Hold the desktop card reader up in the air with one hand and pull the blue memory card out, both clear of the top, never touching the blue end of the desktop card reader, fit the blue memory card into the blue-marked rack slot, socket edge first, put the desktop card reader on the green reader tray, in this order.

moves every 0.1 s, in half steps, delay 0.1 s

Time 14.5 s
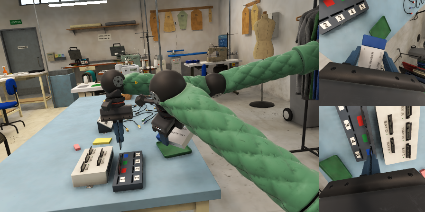C515 R456584443502599486400501493002e561550518 L503569417502579561560450562062e593584319

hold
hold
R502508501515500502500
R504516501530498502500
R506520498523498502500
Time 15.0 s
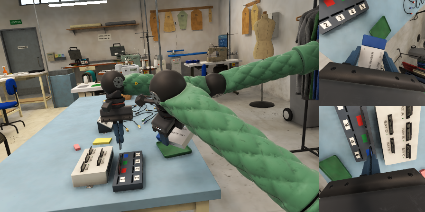C515 R456585443501599490400500493002e561550517 L503569417502579561560450562062e593584319

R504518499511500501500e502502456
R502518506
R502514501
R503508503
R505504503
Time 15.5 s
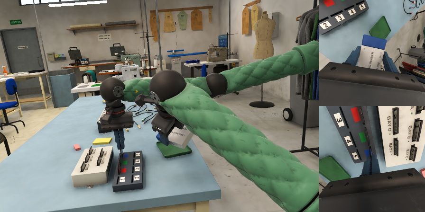C515 R456590443500600501400500492002e561550512 L503569417502579561560450562062e593584319

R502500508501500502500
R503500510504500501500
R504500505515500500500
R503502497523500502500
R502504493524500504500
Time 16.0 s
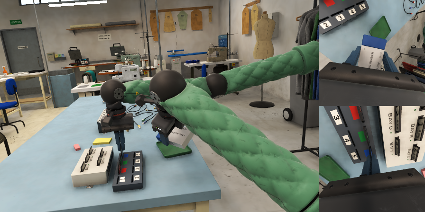C515 R456592444500600505400500492002e561550512 L503569417502579561560450562062e593584319

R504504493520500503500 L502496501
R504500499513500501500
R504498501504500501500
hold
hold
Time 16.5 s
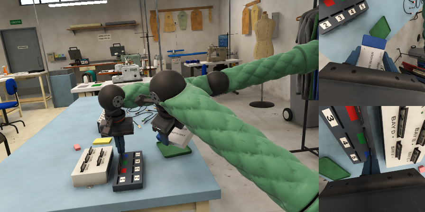C515 R456593442499598520400500492002e561546505 L503569417502579561560450562062e593584319

L503496503
L502496501
R504500501
R504504501
R502506501
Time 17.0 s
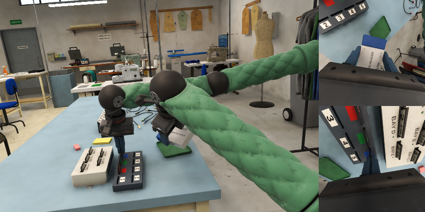C515 R456593442498598520400500492002e561547505 L503569417502579561560450562062e593584319

R502506501500500500518
R504504501
R505500503
hold
hold
